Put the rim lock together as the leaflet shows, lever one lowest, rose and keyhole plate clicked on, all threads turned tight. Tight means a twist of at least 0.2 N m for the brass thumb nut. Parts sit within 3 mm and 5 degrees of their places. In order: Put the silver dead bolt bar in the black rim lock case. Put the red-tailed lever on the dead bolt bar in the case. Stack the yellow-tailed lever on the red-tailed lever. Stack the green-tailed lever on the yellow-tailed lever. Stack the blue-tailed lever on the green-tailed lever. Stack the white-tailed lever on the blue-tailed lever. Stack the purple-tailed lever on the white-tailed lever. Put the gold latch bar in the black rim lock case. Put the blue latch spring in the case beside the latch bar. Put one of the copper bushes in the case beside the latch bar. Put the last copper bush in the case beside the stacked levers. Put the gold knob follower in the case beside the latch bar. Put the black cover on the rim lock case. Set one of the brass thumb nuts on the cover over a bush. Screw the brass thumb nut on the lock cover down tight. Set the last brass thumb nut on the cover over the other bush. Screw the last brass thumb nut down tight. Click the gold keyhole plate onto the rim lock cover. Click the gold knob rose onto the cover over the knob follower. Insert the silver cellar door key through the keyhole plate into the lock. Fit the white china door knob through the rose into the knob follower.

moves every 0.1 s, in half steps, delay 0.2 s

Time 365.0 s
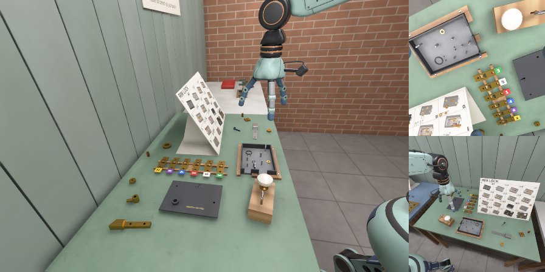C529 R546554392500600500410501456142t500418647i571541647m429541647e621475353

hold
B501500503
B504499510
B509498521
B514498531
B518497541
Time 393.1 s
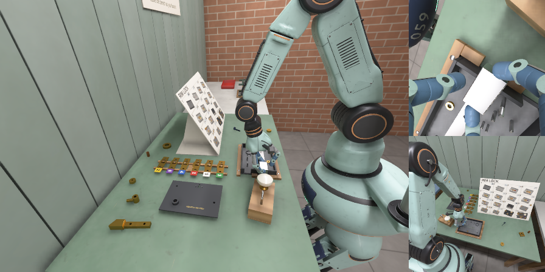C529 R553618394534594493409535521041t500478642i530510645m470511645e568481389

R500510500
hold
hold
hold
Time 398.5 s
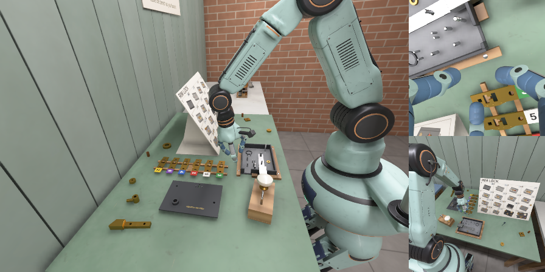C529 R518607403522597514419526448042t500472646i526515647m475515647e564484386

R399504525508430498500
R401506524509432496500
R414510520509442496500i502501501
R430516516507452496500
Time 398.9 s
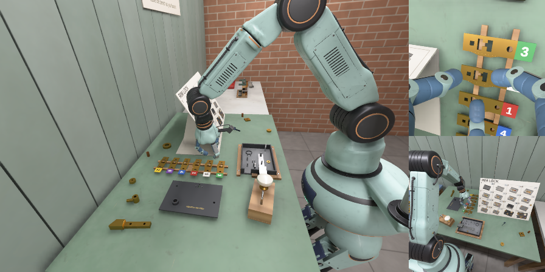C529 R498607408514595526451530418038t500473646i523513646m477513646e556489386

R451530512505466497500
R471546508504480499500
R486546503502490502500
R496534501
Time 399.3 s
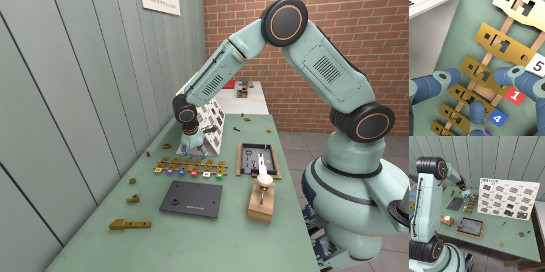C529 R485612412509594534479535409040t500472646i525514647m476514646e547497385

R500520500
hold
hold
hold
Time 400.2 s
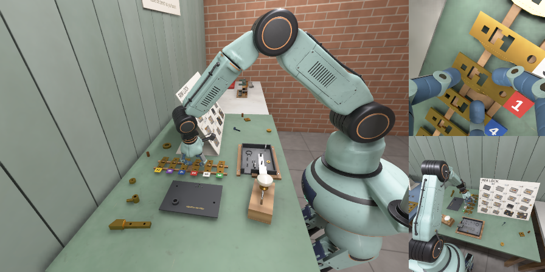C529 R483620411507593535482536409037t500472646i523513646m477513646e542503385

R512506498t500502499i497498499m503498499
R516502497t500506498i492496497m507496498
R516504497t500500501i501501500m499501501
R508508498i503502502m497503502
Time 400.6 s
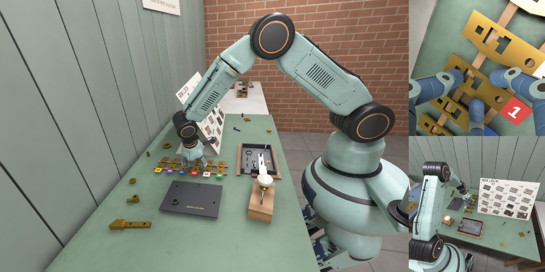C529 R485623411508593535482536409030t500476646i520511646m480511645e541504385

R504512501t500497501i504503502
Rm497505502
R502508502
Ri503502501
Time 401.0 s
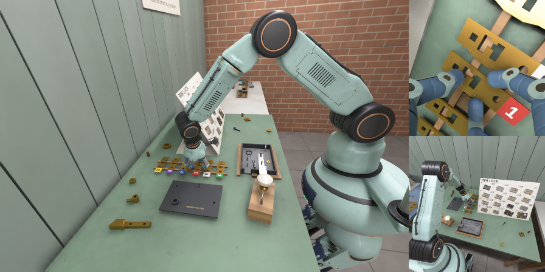C529 R486625410508593535482536409033t500475647i520511646m477512647e541504385

Rt500505500i501501501m501500500
Ri500501500
Rt500505500
Rt500501499i496498498m505498498
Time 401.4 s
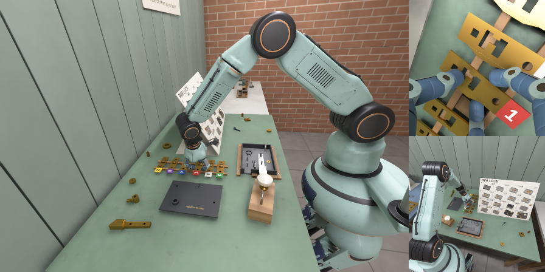C529 R486625410508593535482536409033t500476646i521512647m478512647e541504385

Rt500503498i492496497m509496497
Rt500504497i490495496m511494495
Rt500504498m510495496
hold
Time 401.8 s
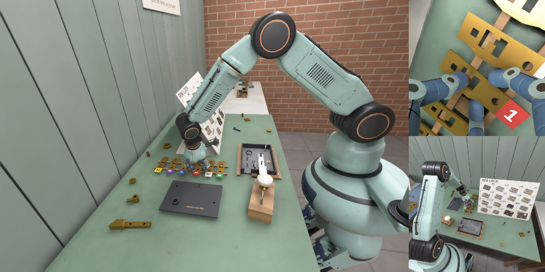C529 R486625410508593535482536409027t500481645i520510646m479511646e541504385

hold
hold
hold
hold
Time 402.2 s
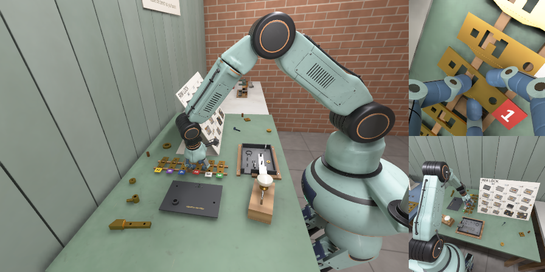C529 R486625411508593535482536409023t500485643i520508646m480508646e541504385

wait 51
R500498500
R500490500
R500480500
R500476500
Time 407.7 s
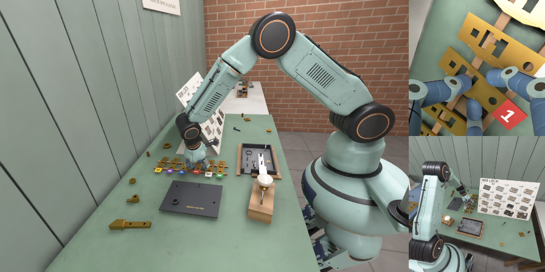C529 R486624411508593535482536409023t500485643i520508646m480508646e542503385

R500476500
R500484500
R500494500
hold
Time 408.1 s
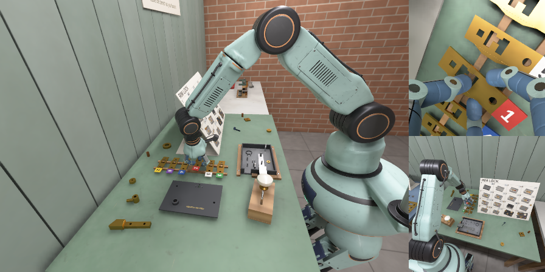C529 R486620411508593535482536409023t500485643i520508646m480508646e543501385

hold
hold
hold
hold
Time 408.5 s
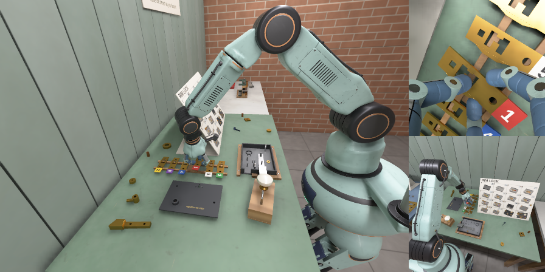C529 R486620411508593535482536409023t500485643i520508646m480508646e544501385

hold
hold
hold
hold
hold
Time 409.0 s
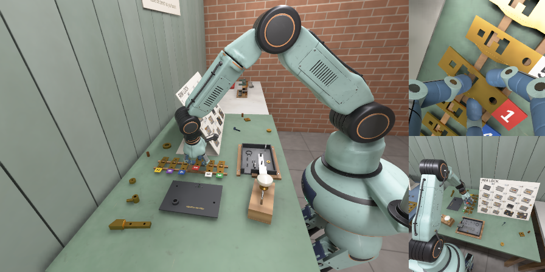C529 R486620411508593535482536409023t500485643i520508646m480508646e544501385

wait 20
R500484500500502502500
R504468499498506502500
R516458501495518507500
R530458506495534513500
R543470510491552518500
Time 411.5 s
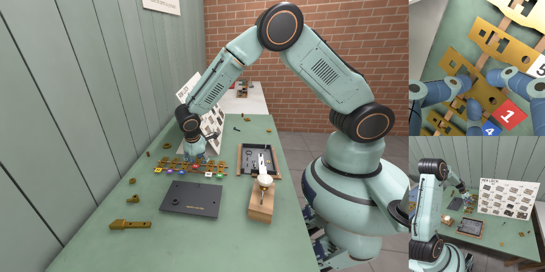C529 R487617410508593535480536409023t500485643i520508646m480508646e545499385

R553486510486564521500
R559494510486570521500
R561494510485572517500
R561496510485574515500
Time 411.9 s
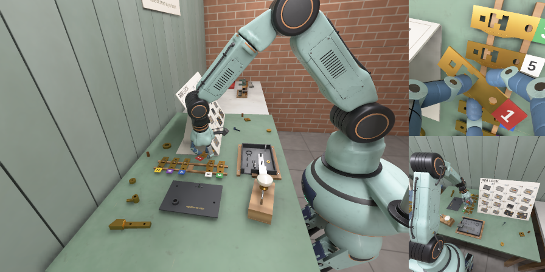C529 R496611412506596526444525421023t500485643i520508646m480508646e555491387

R559496510484574513500
R559496510484572511500
R561496510483574508500
R561496510483576506500
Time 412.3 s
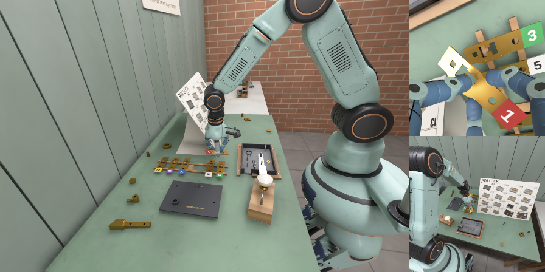C529 R509610413503599512408508461023t500485643i520508646m480508646e564484390

R560496512482574504500
R560496512482572500500
R561498510481574498500
R559498510481574496500
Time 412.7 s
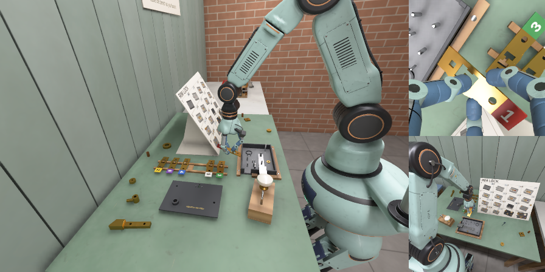C529 R524609415501600496403501522023t500485643i520508646m480508646e574479394

R559496510480574494500
R561496510480574490500
R561498510481572486500
R561498510480570484500
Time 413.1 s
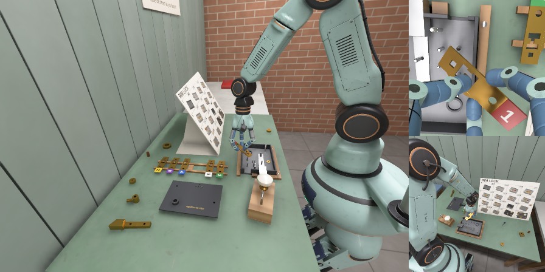C529 R535608417498599484425509565023t500485643i520508646m480508646e579478396

R561498510478570482500
R557504511480568482500
R551514510482560481500
R538534506487542484500
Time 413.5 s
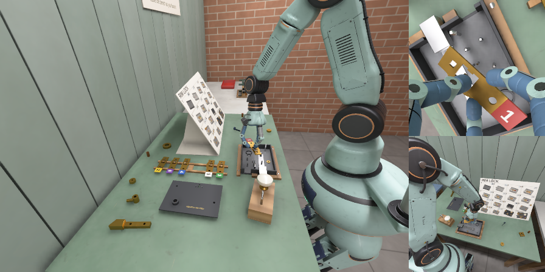C529 R548608418496595470471528592023t500485643i520508646m480508646e583477399

R521550504492524489500
R509548502
R502534500
R502518500
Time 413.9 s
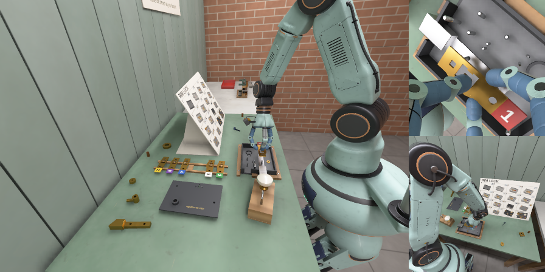C529 R557615420495592461506539592023t500485643i520508646m480508646e580480408

hold
R500500500
hold
hold
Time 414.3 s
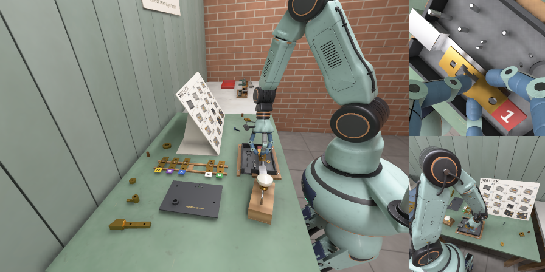C529 R557619420495592461507539592023t500485643i520508646m480508646e578483412

hold
hold
hold
hold
hold
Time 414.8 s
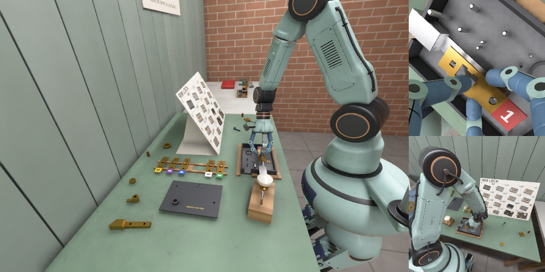C529 R557619420495592461507539592023t500485643i520508646m480508646e578483411

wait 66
R502504498498500500500
R501508496
R501510496498500502500
R500510498
R500512500
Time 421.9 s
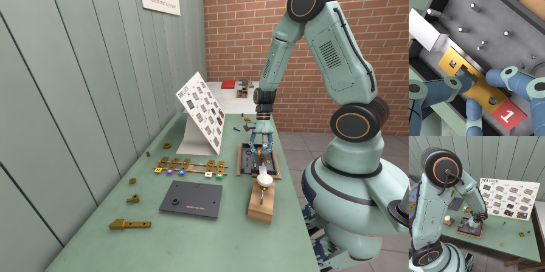C529 R557621419494592460506540591023t500485643i520508646m480508646e577484413

R500516500
R500518500
R500516500
hold
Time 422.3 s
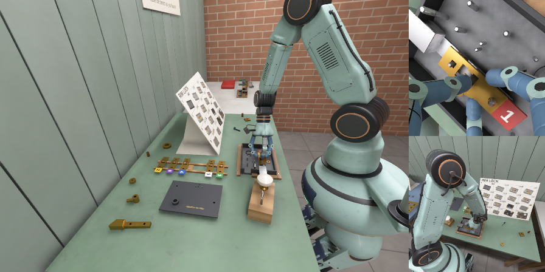C529 R557624419494592460506540591023t500485643i520508646m480508646e575485415

hold
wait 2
Rt500499501i492499498m507500498
Rt500495502i496502499m503502500
Rt500491503i501504501m498505502
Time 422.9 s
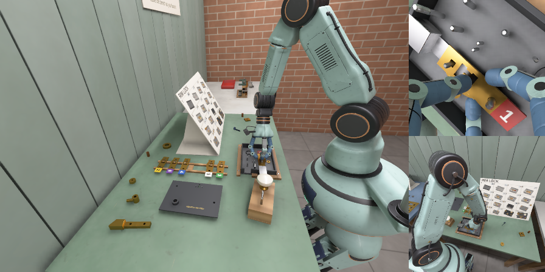C529 R557625419494592460506540591022t500485643i520507645m480506645e574486416

Rt500490502i503505501m496506502
Ri503506501m496507502
R500504500i502507501m496508502
Ri502507502m495509502
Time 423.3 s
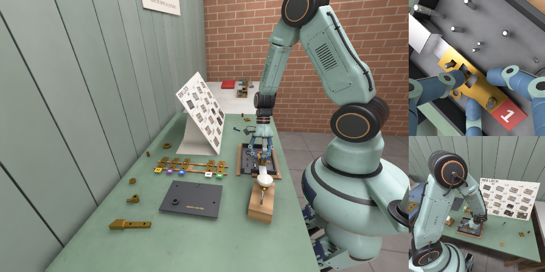C529 R557625419494592460506540591030t500475646i522509645m480507645e575486416

Ri502507502m495510503
Ri502508502m495510503
Rm495511503
Ri503509502m494512503
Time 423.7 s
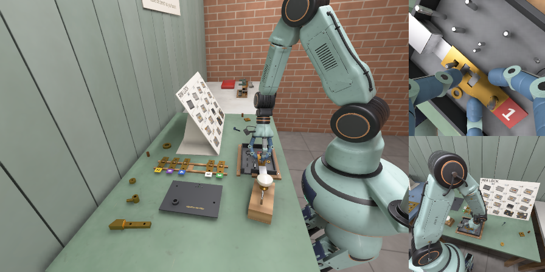C529 R557625419494592460506540591033t500473646i522510645m479509645e575486416

R500498502i503509503m494512504
R500484502i503509503m494512504
R498464500m494510503
R496442499500498500500i500499500m497503501
R486436493503490504500t500498500i500496499m500496499
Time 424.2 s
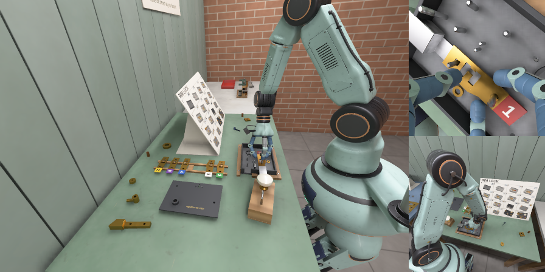C529 R557623419494592460506540591041t500473646i524518648m476517648e576485414

R472448485507478507500i500495498m502493498
R452468477511464512500i500497499
R434484469515452515500
R421494461518440517500
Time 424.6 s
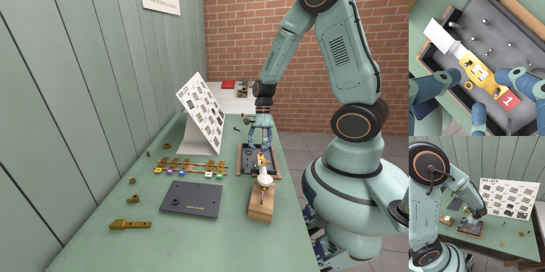C529 R554611417494593463498537593043t500472646i524515647m474517648e582478404

R414498458520434518500
R413498465520434516500
R412498471517432515500
R410500480517430513500
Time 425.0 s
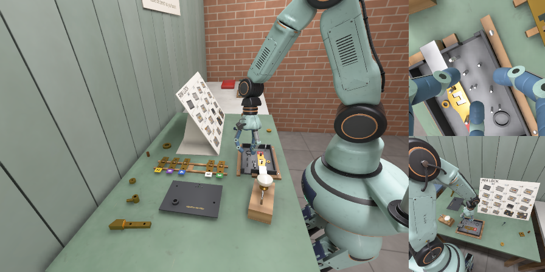C529 R538609410497596474455522587041t500471646i524514647m475514647e579477396

R410500490518432511500
R410498498518432507500
R407498505517432505500
R408500511517432503500
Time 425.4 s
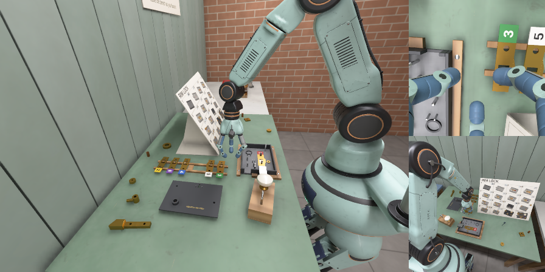C529 R519609406499599487416507554041t500471646i524514647m475514647e571481393

R409500513516430501500
R407500515518430498500
R406500517518430496500
R406500517517430494500
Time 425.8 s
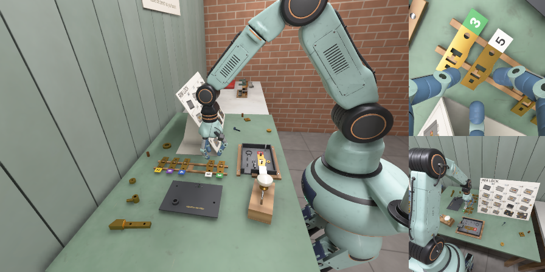C529 R496608409502600501400502498041t500471646i524514647m475514647e556490392

R406500517517430492500
R406500517516430489500
R405500515516430487500
R408502517515432485500
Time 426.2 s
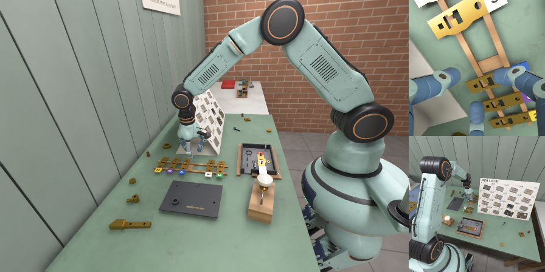C529 R475608413504599515415511449041t500471646i524514647m475514647e544502391

R408502517515432483500
R413504516513438483500
R425510513511446483500
R443524510509458486500
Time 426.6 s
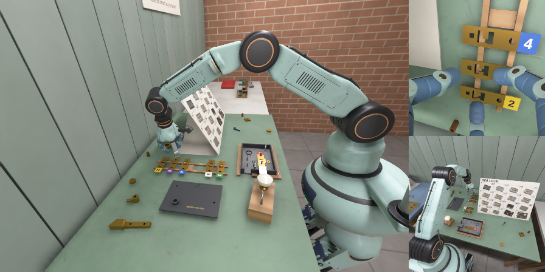C529 R458608417506596526448525418041t500471646i524514647m475514647e534515389

R463542508506474491500
R480546504504486497500
R492540502502494500500
R498524500
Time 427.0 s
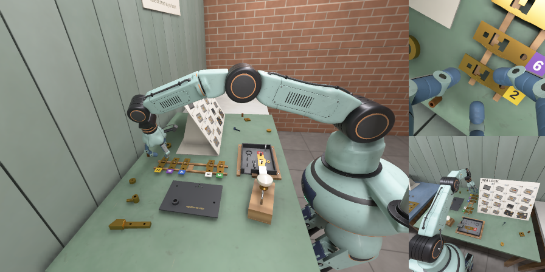C529 R445614419508594534480535409041t500471646i524514647m475514647e524537388

R500512500
hold
hold
hold
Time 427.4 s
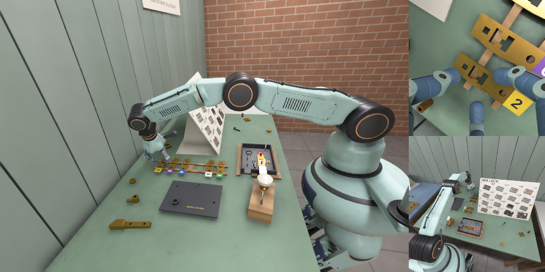C529 R444618419507593535482536408041t500471646i524514647m475514647e523539388

R498508500
R498516498
R498522498
R498522498t500506500i495497500m505497500
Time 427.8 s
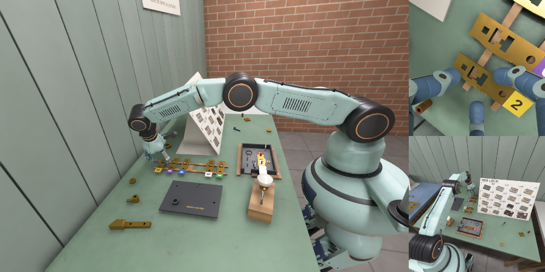C529 R444620419507593535481536408041t500471646i524514647m475514647e523540388

R498520500t500510500m509495500
R500516500t500505500i495497500m504497500
R500510500t500505500i499500500m505497500
Rt500501499i495498498m504498498
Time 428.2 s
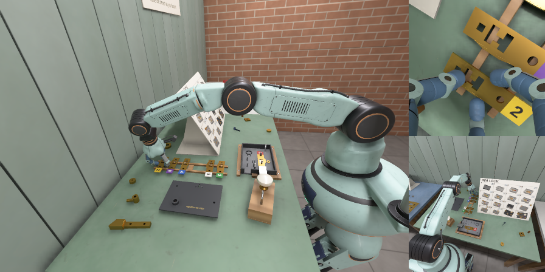C529 R443624419507593535481536408029t500479647i521511647m480511647e523543388

R500504500t500505498i491496496m509496496
Rt500505497i489495495m511496495
hold
hold
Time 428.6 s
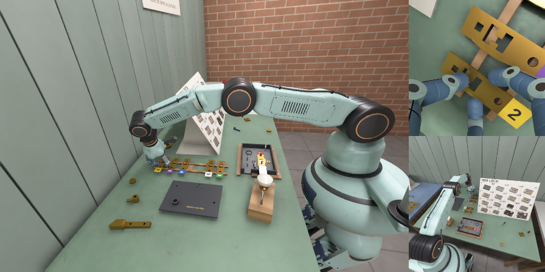C529 R443625419507593535481536408025t500483645i521510646m480508646e522544388

R500502502m510498496
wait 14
R500490500
R500480500
R500474500
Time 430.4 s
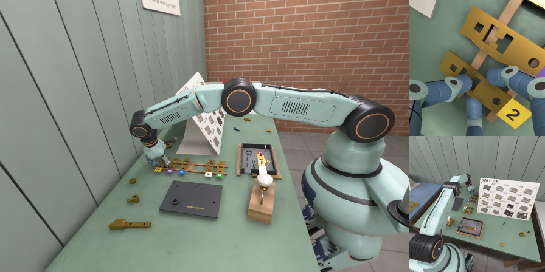C529 R444625419507593535481536408022t500485643i521508646m481507646e522544388

R500476500
R500484500
hold
hold
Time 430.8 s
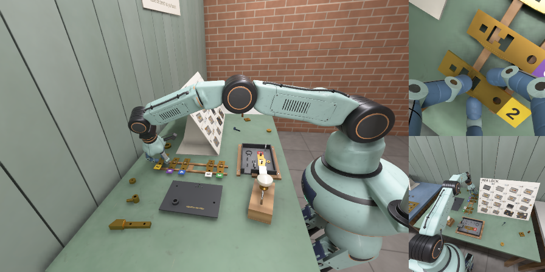C529 R444620419507593535481536408022t500485643i521508646m481507646e523541388

hold
R502484500500502500500
R506468499500504502500
R520458496497514507500
